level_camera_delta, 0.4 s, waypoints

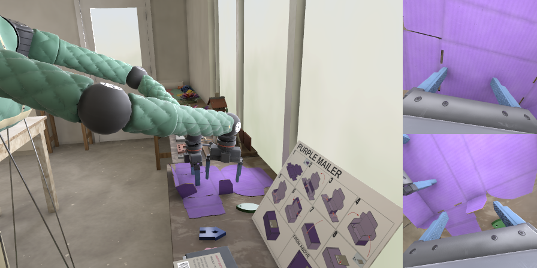R 62 483 1013, -12 99 0, 99 12 -4, 104. L -46 545 1149, 0 100 0, 18 0 -98, 100. Base. Camera 560, -1 29 96, 100 4 0

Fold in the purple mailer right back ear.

R499531498501473504500 L497516501503500501501 B500500500
